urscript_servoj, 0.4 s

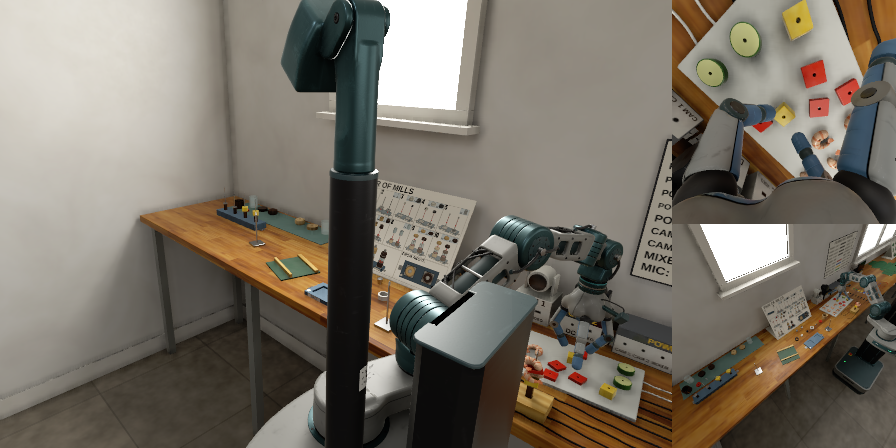R joints 114 0 50 61 0 70 -124, -203 -616 916, 0 0 -100, 98 19 0, 38, tips 0 -28 158, 124 0 138, 0 29 157, -124 0 138. Torso joints 589. Base. Camera -339 514 1558, 62 -72 -33, -75 -66 2
servoj([1.9818, -0.0082, 0.8642, 1.0597, -0.0084, 1.2195, -2.1605])
rq_move(194)
set_thumb([0.000, -0.028, 0.158])
set_index([0.124, 0.000, 0.138])
set_middle([0.000, 0.029, 0.157])
set_ring([-0.124, 0.000, 0.138])
set_torso([0.589])
set_base([0.000, 0.000, 0.0000])

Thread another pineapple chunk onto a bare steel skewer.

servoj([1.9791, -0.0065, 0.8832, 1.0727, -0.0064, 1.1869, -2.1602])
set_index([0.124, 0.000, 0.139])
set_middle([0.000, 0.029, 0.158])
